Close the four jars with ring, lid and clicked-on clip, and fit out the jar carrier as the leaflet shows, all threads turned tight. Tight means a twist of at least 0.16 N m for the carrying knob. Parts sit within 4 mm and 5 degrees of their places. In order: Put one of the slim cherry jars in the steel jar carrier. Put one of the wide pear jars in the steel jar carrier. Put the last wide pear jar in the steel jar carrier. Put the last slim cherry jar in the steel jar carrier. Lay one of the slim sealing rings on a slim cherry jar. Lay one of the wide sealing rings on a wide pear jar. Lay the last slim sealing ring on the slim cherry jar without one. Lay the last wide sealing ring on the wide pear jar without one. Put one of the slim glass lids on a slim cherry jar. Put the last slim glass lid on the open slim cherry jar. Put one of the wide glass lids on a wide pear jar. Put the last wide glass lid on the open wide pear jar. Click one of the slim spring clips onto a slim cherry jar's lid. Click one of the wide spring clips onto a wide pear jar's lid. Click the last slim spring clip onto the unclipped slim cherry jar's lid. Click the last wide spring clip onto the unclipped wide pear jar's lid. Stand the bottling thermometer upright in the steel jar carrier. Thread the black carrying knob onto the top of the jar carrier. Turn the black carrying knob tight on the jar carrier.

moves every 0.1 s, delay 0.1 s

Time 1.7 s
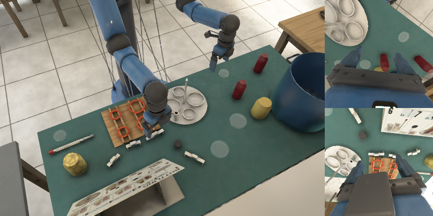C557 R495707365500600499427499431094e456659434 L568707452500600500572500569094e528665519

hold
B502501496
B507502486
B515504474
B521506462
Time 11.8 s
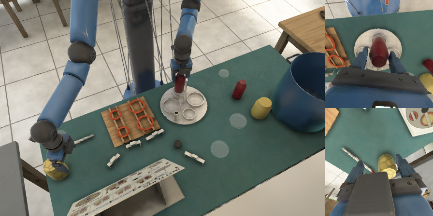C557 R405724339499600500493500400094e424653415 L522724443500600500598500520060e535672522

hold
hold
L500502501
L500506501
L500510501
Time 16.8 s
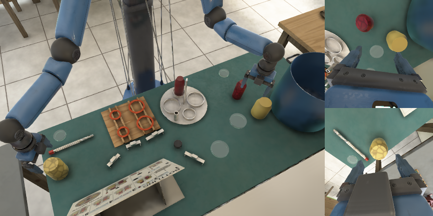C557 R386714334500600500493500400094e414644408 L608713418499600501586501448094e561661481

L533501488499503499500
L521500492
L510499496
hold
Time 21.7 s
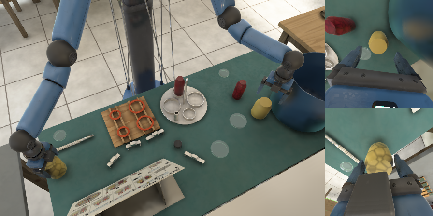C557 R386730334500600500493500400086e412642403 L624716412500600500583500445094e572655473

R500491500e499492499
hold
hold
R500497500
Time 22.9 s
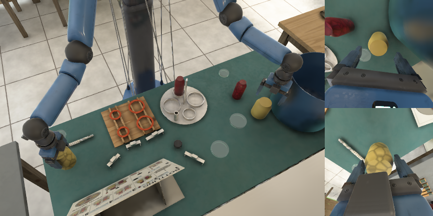C557 R399726343499600500495500400086e421654417 L624721412500600500583500444094e572651473

R544496532500498499500 L500506501
R545496532500497499500
R545497532500497500500
R545497532500498500500
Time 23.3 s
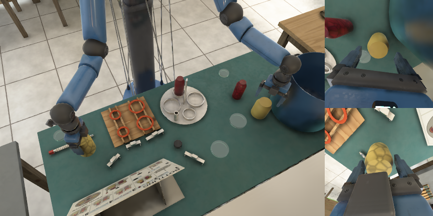C557 R418725358500600500499500400086e431665435 L624723413500600500583500444094e573650472

R545496532500498500500
R545495533500497500500
R545495532500497499500
R545495532500498499500
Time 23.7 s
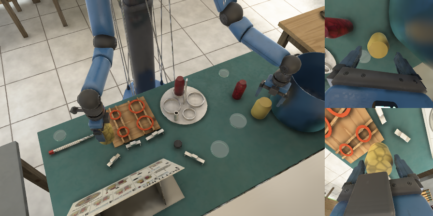C557 R438724373499600500503500400086e437670451 L624723413500600500583500444094e573650472

R545494533500498500500
R545494534500497500500
R544494533500497499500
R544494533500497499500
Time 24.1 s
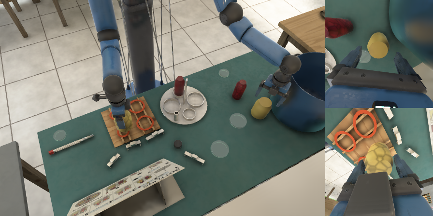C557 R457722387499600500507500400086e439672464 L624723413500600500583500444094e573650472

R544494534500497500500
R544495534501497500500
R545498532501497499500
R547500530500497499500
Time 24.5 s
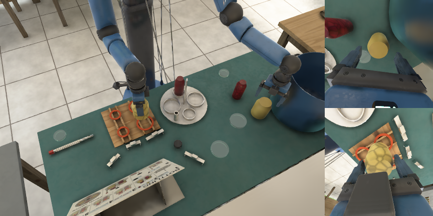C557 R476721402499600500511500401086e437672471 L624723413500600500583500444094e573650472

R547502530500497499500
R548504528500496499500
R549508524500496500500
R548511521500497500500
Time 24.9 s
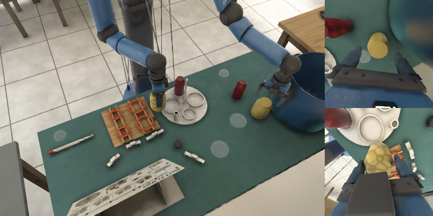C557 R497723415499600499516499401086e438672470 L624723413500600500583500444094e573650472

R538510515501498499500
R526507509501498499500
R514503504500499499500
hold
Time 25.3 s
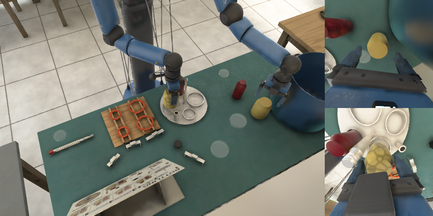C557 R511728421499600500520500402086e444672465 L624724413500600500583500444094e573650472

hold
hold
R500500498 L499507500
R501504497501500500500 L499515500
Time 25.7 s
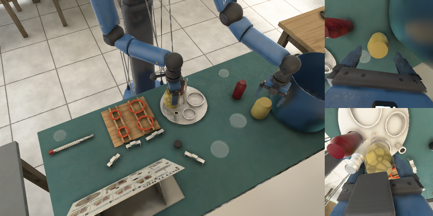C557 R511728421500600500520500402086e445672465 L624724413500600500583500444094e573650472

R501508498 L499523500
R500511499 L500528500
R499511500 L500523501
R499509500 L500513500
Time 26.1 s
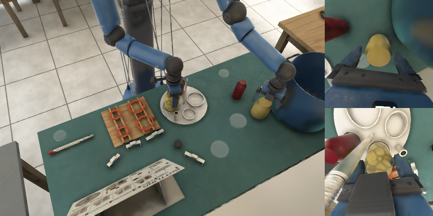C557 R512733420500600501520501402086e445672464 L624735413500600501583501444094e575647470

R499504501 L499506500
hold
hold
L500499501499500500460
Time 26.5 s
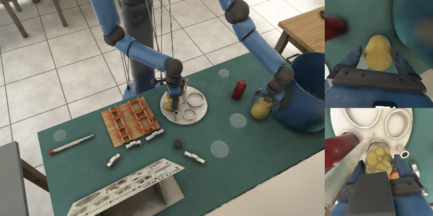C557 R512735420500600500520500402086e445672464 L624737412500600500583500444094e577645468

R500498500 L500499501499500500460
L500500501500500500460
L500499500
hold
